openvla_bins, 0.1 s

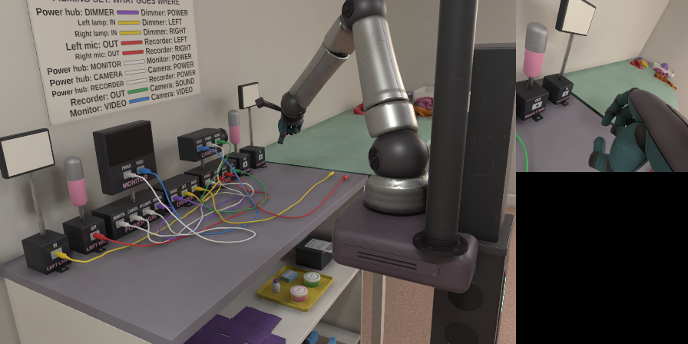R 80 -110 1517, -16 76 63, 21 -60 77, 8, tips 18 30 107, 18 64 108, 6 44 74, -10 40 66, -21 39 60. Base. Camera 519, -5 -95 -30

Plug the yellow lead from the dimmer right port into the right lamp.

139 129 134 129 122 114 24 128 128 128 128 128 128 128 128 128 128 128 128 128 128 128 128 128 128
